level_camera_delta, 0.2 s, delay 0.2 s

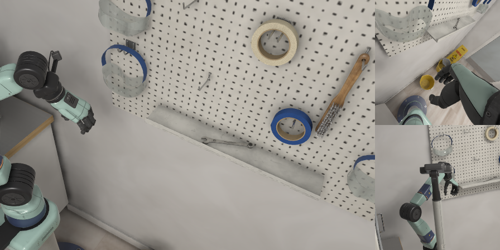R -249 774 745, -17 96 21, 98 19 -7, 43, tips 15 19 124, 21 76 125, 4 76 125, -12 78 122, -27 80 109. Camera 2064, 9 71 70, 99 -13 0

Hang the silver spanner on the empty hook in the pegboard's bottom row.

R570482438513467490503t500498500i500501500m500501500r500500500
